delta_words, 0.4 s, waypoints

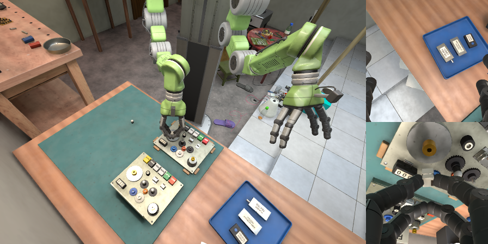R 0 585 379, -1 91 -42, 100 0 -1, 7, tips 18 -10 146, 18 14 146, -18 5 143, -18 -5 143. L 367 398 265, 15 77 -62, -97 0 -24, 126, tips 18 74 147, 18 -74 147, -18 -74 147, -18 74 147. Base. Camera 1518, 6 80 60, 100 -8 0

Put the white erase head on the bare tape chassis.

R right 69 up 5 near 14 ccw 27 close 7t500523487i500466481m500476485r500524485 L right 0 B500500500
